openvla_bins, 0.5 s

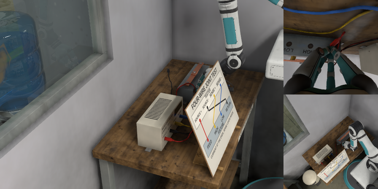R 283 -24 1975, -56 53 64, -81 -19 -55, 6, tips 0 -11 149, 10 -4 152, 7 9 152, -6 9 151, -9 -3 151. Base. Camera 1069, -5 -86 -51

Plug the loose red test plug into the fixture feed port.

126 127 128 109 147 130 48 128 145 116 105 136 110 113 107 109 143 108 110 152 136 110 128 128 128
